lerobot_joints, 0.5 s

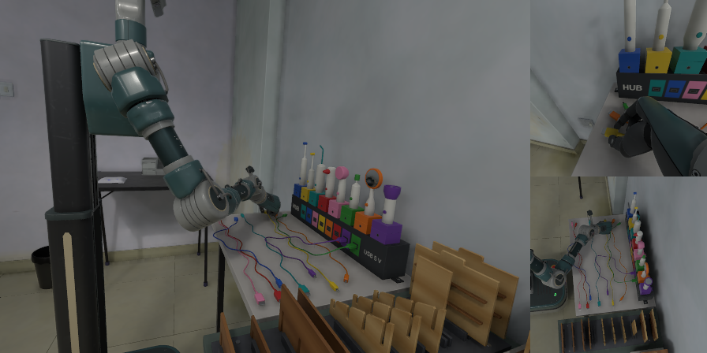R joints 27 17 -59 90 6 -41 86, 532 136 30, 8 65 -76, 100 -10 2, 4, tips 17 33 125, 16 59 126, 6 44 69, -10 40 61, -21 40 56. Torso joints 772. Base. Camera 153 -820 355, 35 92 -17, 94 -34 6
{"j1.pos": 26.6, "j2.pos": 16.8, "j3.pos": -59.1, "j4.pos": 89.8, "j5.pos": 5.9, "j6.pos": -41.2, "j7.pos": 85.9, "grip.pos": 4, "thumb_x.pos": 16.7, "thumb_y.pos": 32.8, "thumb_z.pos": 124.6, "index_x.pos": 15.7, "index_y.pos": 59.4, "index_z.pos": 126.0, "middle_x.pos": 6.5, "middle_y.pos": 43.6, "middle_z.pos": 69.3, "ring_x.pos": -9.7, "ring_y.pos": 40.0, "ring_z.pos": 61.0, "little_x.pos": -20.9, "little_y.pos": 39.9, "little_z.pos": 55.6, "t1.pos": 771.8, "forward.pos": 0.0, "left.pos": 0.0, "turn_left.pos": 0.0}

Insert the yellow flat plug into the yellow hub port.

{"j1.pos": 23.0, "j2.pos": 11.9, "j3.pos": -52.1, "j4.pos": 106.6, "j5.pos": -8.7, "j6.pos": -69.1, "j7.pos": 96.9, "grip.pos": 0, "thumb_x.pos": 17.0, "thumb_y.pos": 42.8, "thumb_z.pos": 121.7, "index_x.pos": 17.5, "index_y.pos": 49.6, "index_z.pos": 122.4, "middle_x.pos": 6.5, "middle_y.pos": 44.7, "middle_z.pos": 64.6, "ring_x.pos": -10.1, "ring_y.pos": 41.3, "ring_z.pos": 57.5, "little_x.pos": -21.1, "little_y.pos": 40.2, "little_z.pos": 52.9, "t1.pos": 772.2, "forward.pos": -0.1, "left.pos": -0.1, "turn_left.pos": 0.0}
